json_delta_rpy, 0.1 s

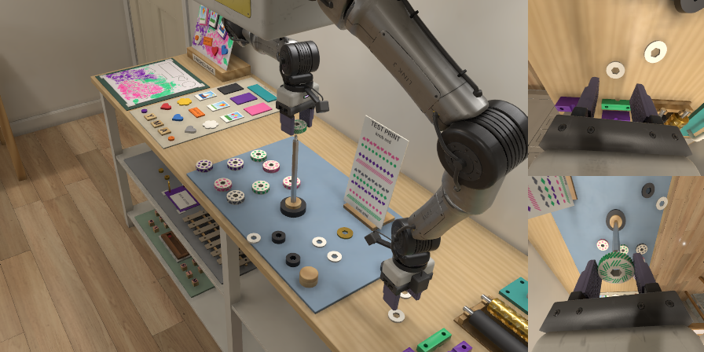R -106 -2 1081, 0 0 -100, 99 12 0, 51. L -81 422 871, 0 0 -100, -99 12 0, 50. Camera 592 902 1737, -45 -68 -58, -83 55 0

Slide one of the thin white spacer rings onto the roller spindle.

{"right": {"position": {"x": 0.8, "y": -0.2, "z": -10.0}, "grip": 0.52}, "left": {"position": {"x": 0.0, "y": -0.1, "z": -7.0}}}
